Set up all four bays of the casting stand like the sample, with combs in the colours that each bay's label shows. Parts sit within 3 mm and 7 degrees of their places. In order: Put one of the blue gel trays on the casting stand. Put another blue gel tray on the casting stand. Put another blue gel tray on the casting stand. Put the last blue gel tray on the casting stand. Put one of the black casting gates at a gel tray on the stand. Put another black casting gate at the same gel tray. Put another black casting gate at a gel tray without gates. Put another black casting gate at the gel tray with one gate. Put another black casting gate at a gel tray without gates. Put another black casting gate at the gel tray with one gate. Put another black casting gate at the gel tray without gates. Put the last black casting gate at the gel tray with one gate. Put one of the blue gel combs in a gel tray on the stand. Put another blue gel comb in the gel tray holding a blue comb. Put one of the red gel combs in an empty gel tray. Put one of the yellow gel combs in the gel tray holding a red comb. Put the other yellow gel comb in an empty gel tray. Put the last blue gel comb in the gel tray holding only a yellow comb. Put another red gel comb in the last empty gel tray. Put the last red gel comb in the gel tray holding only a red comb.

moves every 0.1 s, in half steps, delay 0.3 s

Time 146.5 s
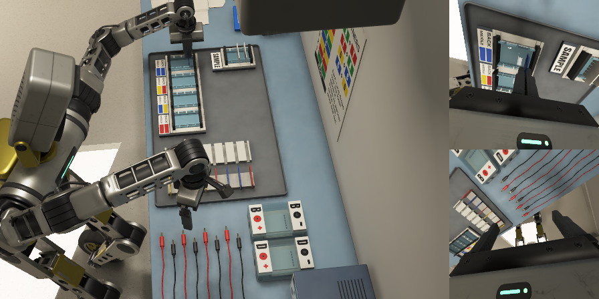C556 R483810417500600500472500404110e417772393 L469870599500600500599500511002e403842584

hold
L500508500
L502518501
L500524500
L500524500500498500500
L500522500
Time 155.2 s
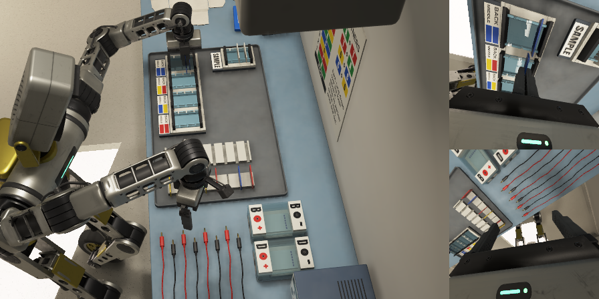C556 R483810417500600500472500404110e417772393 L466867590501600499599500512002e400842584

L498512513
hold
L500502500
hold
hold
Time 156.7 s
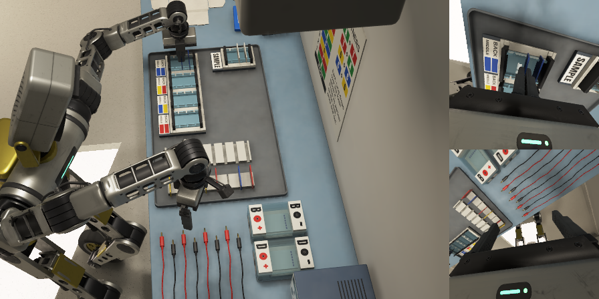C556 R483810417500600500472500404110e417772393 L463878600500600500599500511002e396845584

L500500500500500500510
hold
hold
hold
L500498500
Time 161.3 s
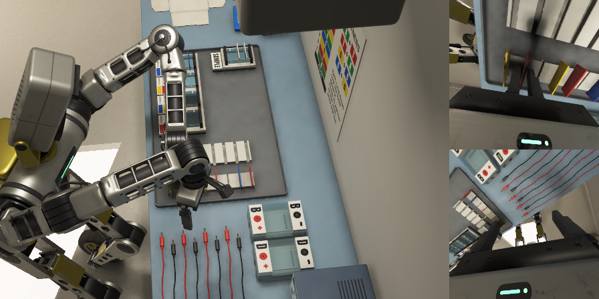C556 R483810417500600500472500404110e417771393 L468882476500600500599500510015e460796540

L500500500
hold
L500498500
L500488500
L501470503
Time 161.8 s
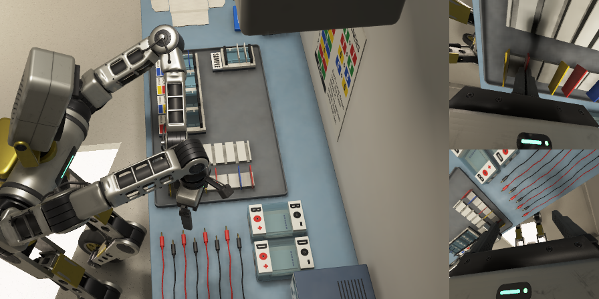C556 R483810417500600500472500404110e417771393 L468882476500600500599500510002e460796541

L500448513e479486528
L501434530e469488545
L501442561e456498570
L502460589e443516590
L504482603e438538596
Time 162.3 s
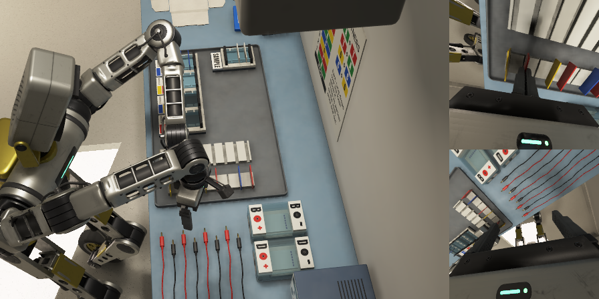C556 R483810417500600500472500404110e417772393 L468872479500600500599500510002e456793546

L506494608e434554592
L505500610e428562585
L505502610e426574575
L505502610e428590562
L505502610
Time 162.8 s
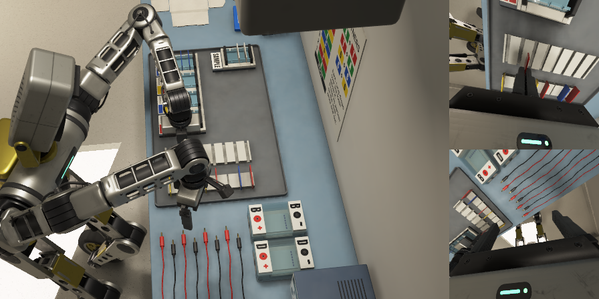C556 R483810417500600500472500404110e417772393 L469867506500600499599500510002e438804571

L505502610
L506502608
L507500611
L505500610
L502502611e456544503
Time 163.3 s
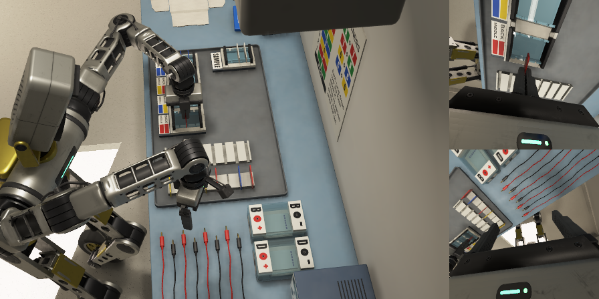C556 R483810417500600500472500404110e417772393 L470867534500600499599500510002e419829583

L504504612e456512507
L506504608
L507504602
L506508586
L503512569
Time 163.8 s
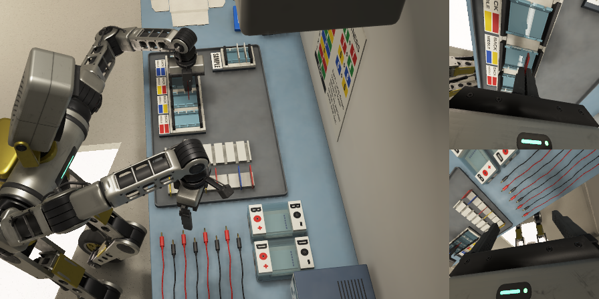C556 R483810417500600500471500404110e417772393 L471867563500600499599500510002e407839584

L502512546
L503512526
hold
L501502503
hold
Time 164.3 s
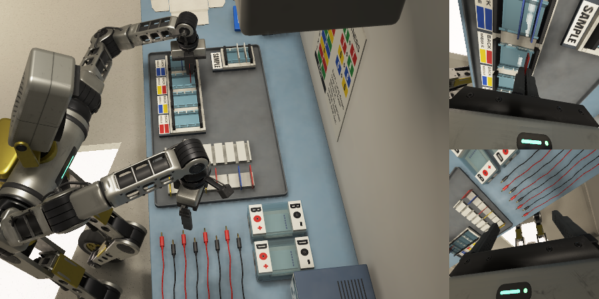C556 R483810417500600500472500404110e417772393 L471870579500600500599500510002e405842584

hold
L500510500
L500518500
L500524500500498500500
L500524500
L500522500
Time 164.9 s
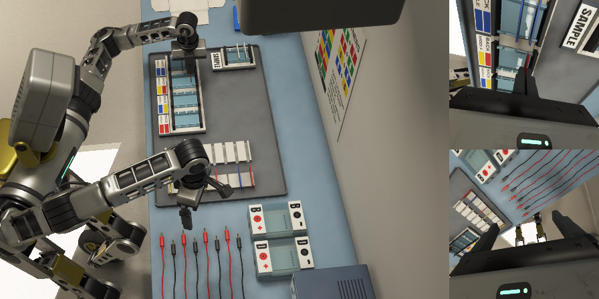C556 R483810417500600500472500404110e417772393 L472872579500600500599500510002e404842584

L500520500
L502514501
L502508501
L500504500
hold
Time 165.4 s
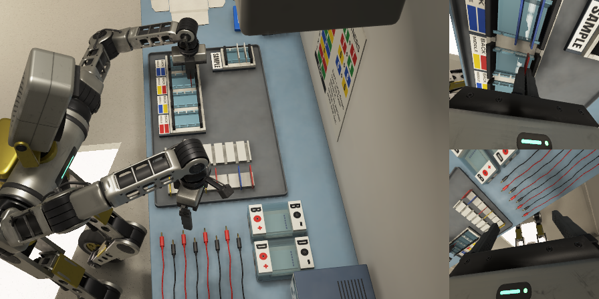C556 R483810417500600500472500404110e417772393 L472878579500600500599500511002e403843584

hold
L500502500500498500510
L500502500500498500505
L500500500500500500497
hold
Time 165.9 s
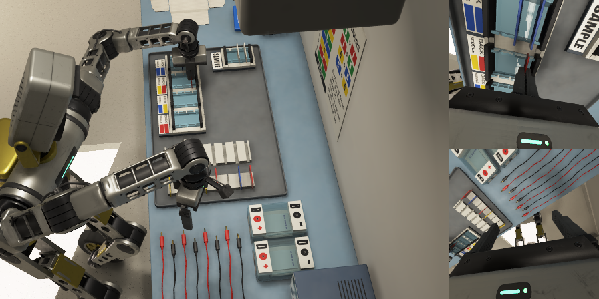C556 R483810417500600500472500404110e417772393 L472878579500600500599500512012e403844584

L500492500
L500478500
L498454495
L497426487
L497416467e519458507
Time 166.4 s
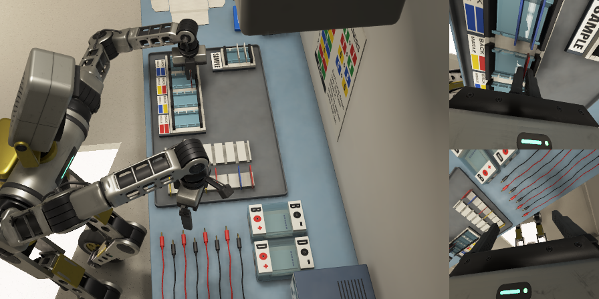C556 R483810417500600500472500404110e417772393 L472876579500600500599500512007e403843584

L492424440e513444509
L489448416500500500506e511456505
L488474400e521478499
L487492393
L486498390
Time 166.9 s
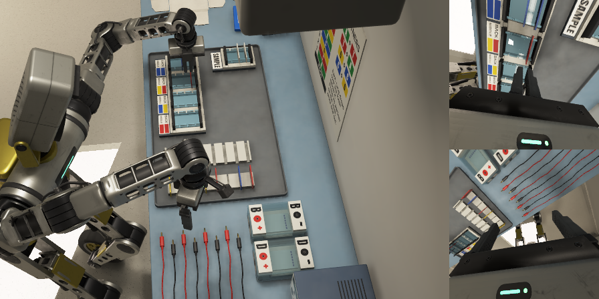C556 R483810417500600500472500404110e417772393 L470858567501600500599499512014e407834585

L486500390
L487502388
L487502388
L487502388
L487500388
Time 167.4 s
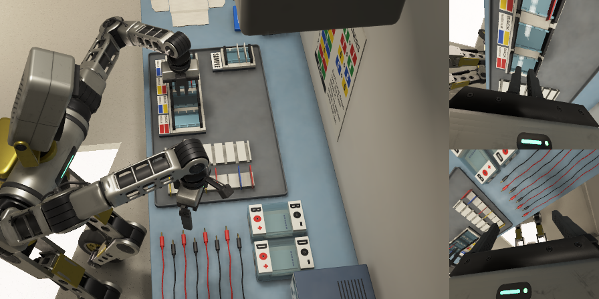C556 R483810417500600500472500404110e417771393 L466857538501600501599499512013e417827584

L487500388
L486500390
L486502390
L487510388e568422422
L489518389497502501500e562420408
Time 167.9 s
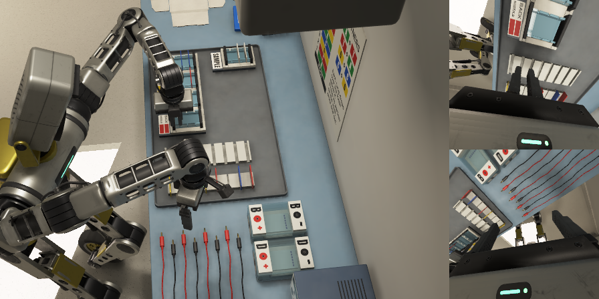C556 R483810417500600500472500404110e417771393 L463857508500600501599499512013e435810574

L490532399
L491550411498500499500
L494562432
L497564456
L502554479
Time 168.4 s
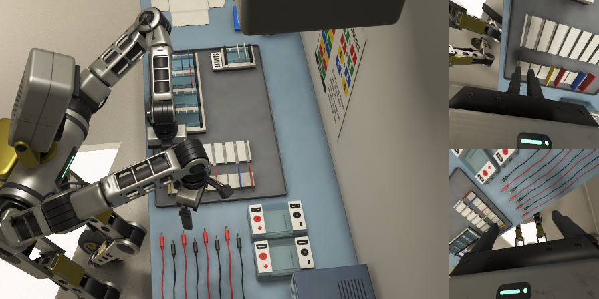C556 R483810417500600500472500404110e417772393 L459864481500600501599500511013e453793551

L502536492
L501520498
hold
hold
hold
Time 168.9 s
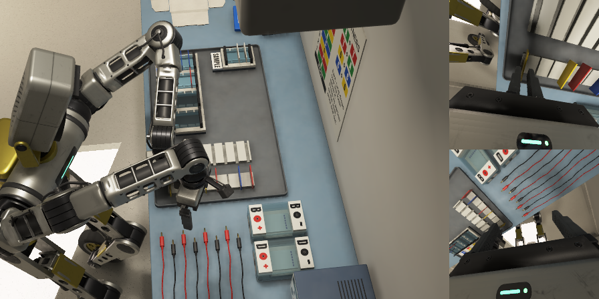C556 R483810417500600500472500404110e417772393 L459876475500600500599500511013e458795542

L502514501e505512498
L502526501e509516496
L500530500e510516494
L500526500
L500516500
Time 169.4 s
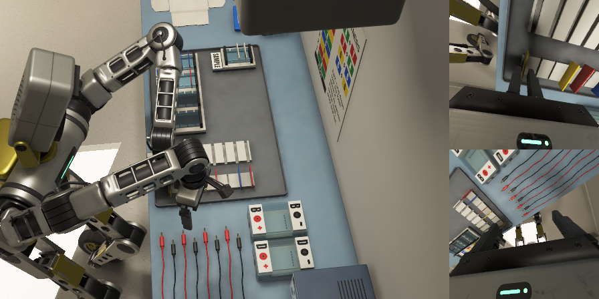C556 R483810417500600500472500404110e417772393 L459879475500600500599500511013e459797542

L500508500
hold
hold
L500498500500500500487
hold
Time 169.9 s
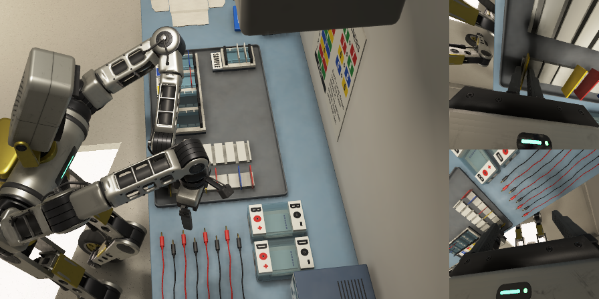C556 R483810417500600500472500404110e417772393 L459883475500600500599500511013e461799541

hold
hold
L500498500
L500488500
L501470503
L502448514
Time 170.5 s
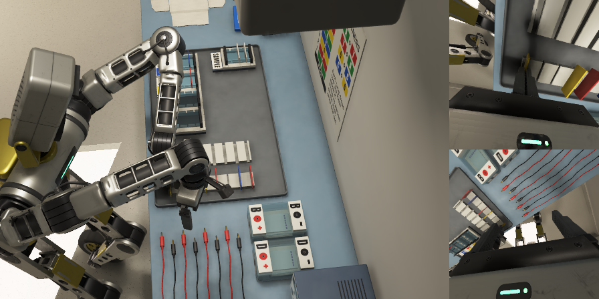C556 R483810417500600500472500404110e417772393 L459882475500600500599500511002e461798541

L503434530
L503442560e447482570
L505460588
L508480605
L508494609
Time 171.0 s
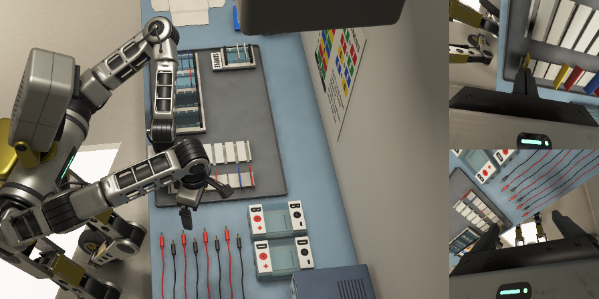C556 R483810417500600500472500404110e417772393 L459870482501600500599499511002e453794551

L508500609
L507502611
L507502611
L508502609
L508502609e425602529
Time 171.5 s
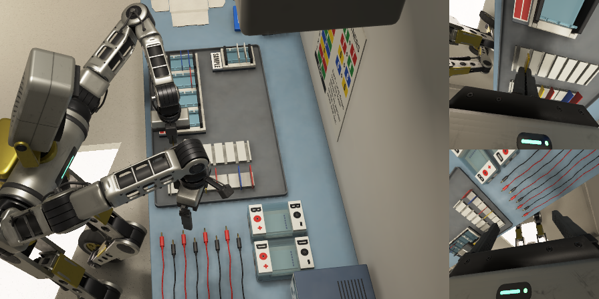C556 R483810417500600500472500404110e417772393 L461867510500600499599500511002e431811577

L509502612e430590514
L508502614e439574505
L509502612e442548504
L506502613e450528502
L507502611e460520500
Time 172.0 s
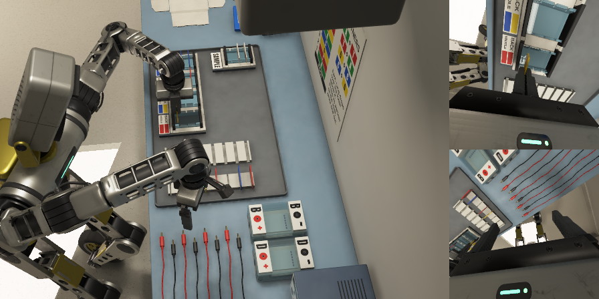C556 R483810417500600500472500404110e417772393 L463867539501600499599499511002e412838584

L508504609e469510500
L508506605e475502501
L507508589
L505512570
L503512547
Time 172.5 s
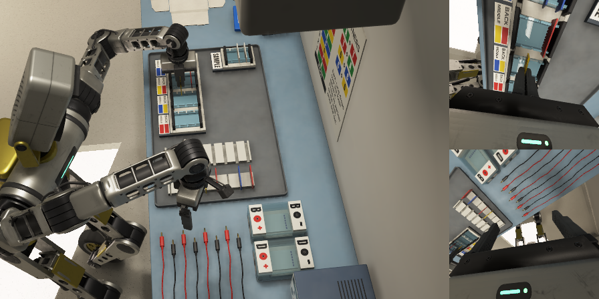C556 R483810417500600500472500404110e417772393 L465868568500600499599500511002e401843584

L501512525502498501500
L502508510
hold
hold
hold
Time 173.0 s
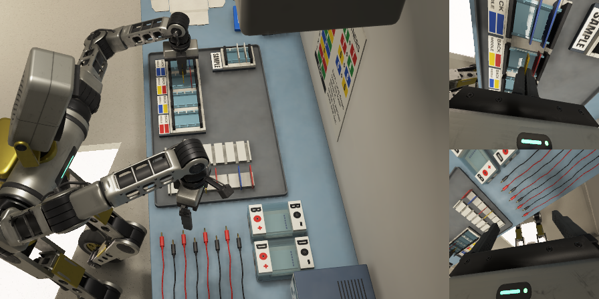C556 R483810417500600500472500404110e417772393 L465870579500600500599500511002e399844584

L500508500
L500518500
L498524499
L500524500
L500522500
L500518500
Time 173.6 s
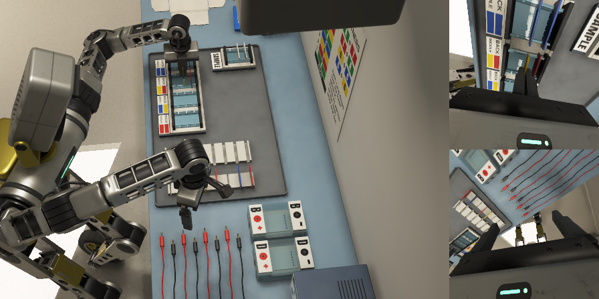C556 R483810417500600500472500404110e417772393 L465874579500600500599500512002e398844584

L500514500
L500510500
hold
hold
hold
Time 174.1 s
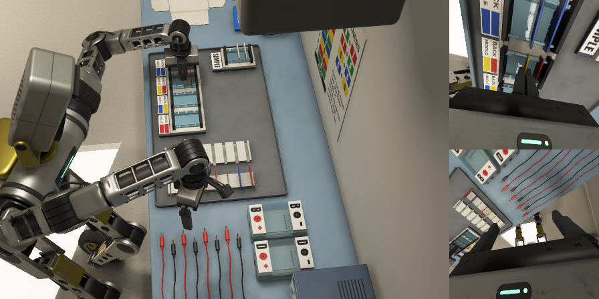C556 R483810417500600500472500404110e417772393 L465878579500600500599500511002e397846583

L500500500500500500510
hold
hold
hold
L500492500
L500478500
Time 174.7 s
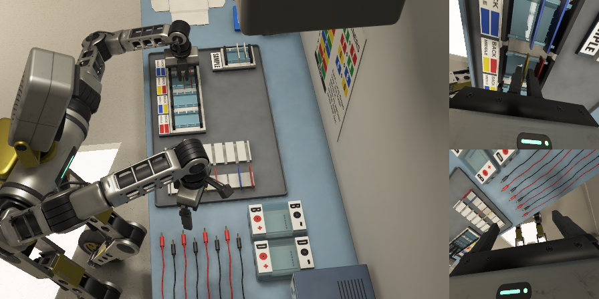C556 R483810417500600500472500404110e417772393 L465878579500600500599500511012e397846583

L503456490
L505434476
L510434449e532466507
L516454419e537460507
L520476398500502500503e543462504
L521492392
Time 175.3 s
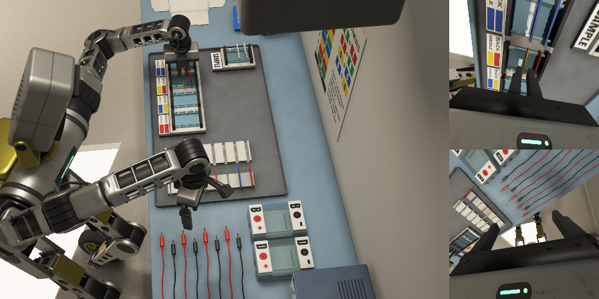C556 R483810417500600500472500404110e417772393 L466867575500600500599500512012e402841584

L522500390
L522500390
L522500390
L522502390
L522502390
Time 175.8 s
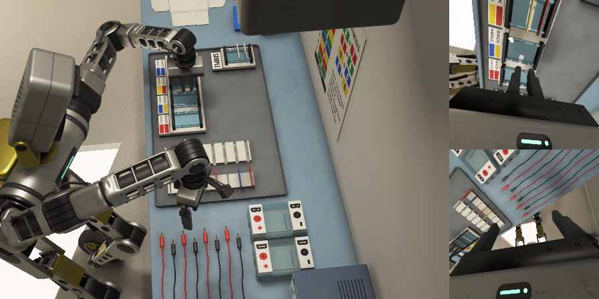C556 R483810417500600500472500404110e417772393 L472863548500600501599500511015e416830584

L523500388
L523500388e576412442
L524502391e573416431
L524502391e570432423
L522508390e567440411
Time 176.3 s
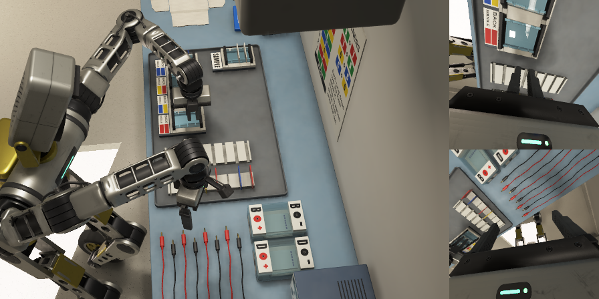C556 R483810417500600500472500404110e417772393 L477863518500600501599500510015e436809573

L523516393e560450407
L522526399e556468407
L520538416e548492421
L514546440e538508443
L511546465
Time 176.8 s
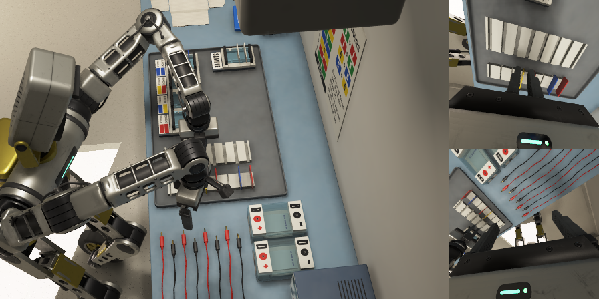C556 R483810417500600500472500404110e417772393 L483865489500600501599500511015e454795550

L505534485
L503520495
hold
hold
hold
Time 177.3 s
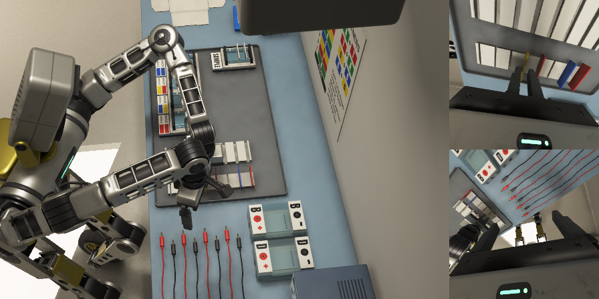C556 R483810417500600500472500404110e417772393 L485876478500600500599500511015e460797541

L502512501
L502526501
L502530501
L500526500
L500516500
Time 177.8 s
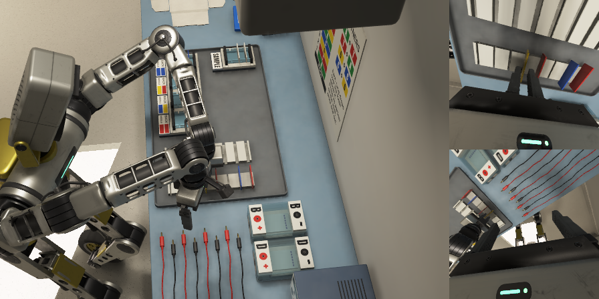C556 R483810417500600500472500404110e417772393 L486878478500600500599500511015e461798540

L500506500
L500502500
L500500500500500500485
L500500500
hold
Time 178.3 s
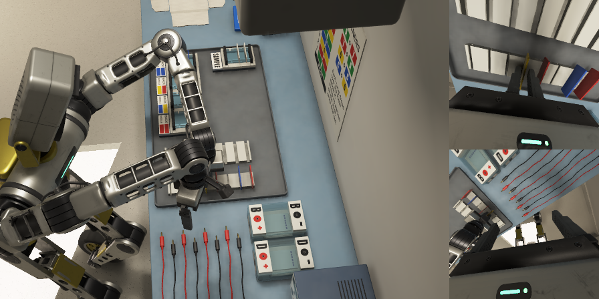C556 R483810417500600500472500404110e417772393 L486883478500600500599500511015e461799540

hold
L500498500
L500486500
L501470503
L497446514e484488523
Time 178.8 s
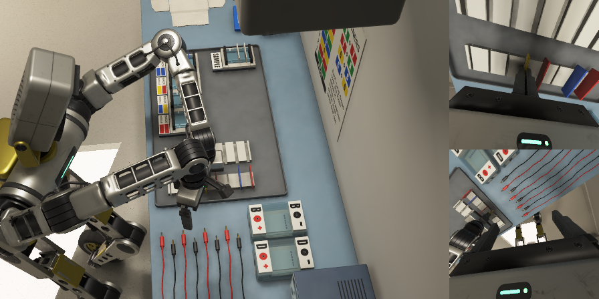C556 R483810417500600500472500404110e417772393 L486883478500600500599500511002e461799540

L495432533
L491440563
L486460589e444488575
L485482605e438504583
L485494609
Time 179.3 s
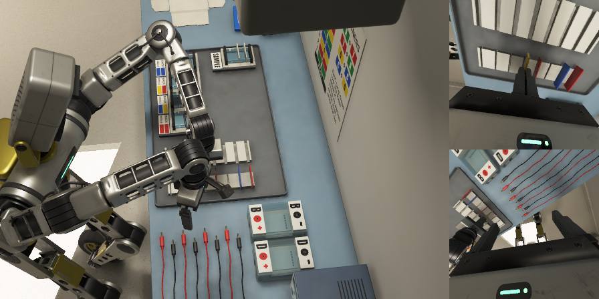C556 R483810417500600500472500404110e417772393 L485869485501600500599499511002e455795549

L485500609
L485502609
L485502611
L485502611
L485502611
